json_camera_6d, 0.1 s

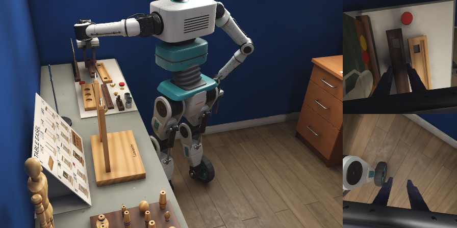R 292 -9 2336, -3 84 54, 79 -31 53, 42. L -509 -309 2074, -3 84 54, 94 -16 30, 39. Base. Camera 1728, 3 -84 -54
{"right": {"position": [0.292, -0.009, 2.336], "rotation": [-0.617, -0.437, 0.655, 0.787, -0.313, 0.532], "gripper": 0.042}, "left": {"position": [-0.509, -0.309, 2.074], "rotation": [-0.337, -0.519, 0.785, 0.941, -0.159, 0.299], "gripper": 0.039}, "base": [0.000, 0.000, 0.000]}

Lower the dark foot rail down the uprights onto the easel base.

{"right": {"position": [0.292, -0.009, 2.336], "rotation": [-0.617, -0.437, 0.655, 0.787, -0.313, 0.532], "gripper": 0.042}, "left": {"position": [-0.501, -0.336, 2.056], "rotation": [-0.435, -0.495, 0.752, 0.900, -0.214, 0.380], "gripper": 0.029}, "base": [0.000, 0.000, 0.000]}
